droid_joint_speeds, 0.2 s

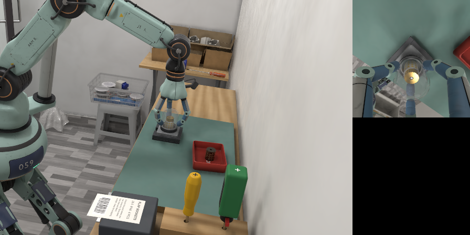R joints -28 22 82 -6 66 82, 470 239 84, 0 0 -100, 61 -79 0, 51, tips 0 -33 146, 29 16 146, -31 16 146. Torso joints 159. Base. Camera 980 -694 606, -42 80 -43, 85 51 12

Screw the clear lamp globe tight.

[0.01, -0.03, 0.03, 0.02, -0.05, 2.07, 0.74, 0.000, 0.000, 0.000, 0.000, 0.000, 0.000, 0.008, 0.007, -0.001, 0.000, 0.000, 0.000, 0.00]
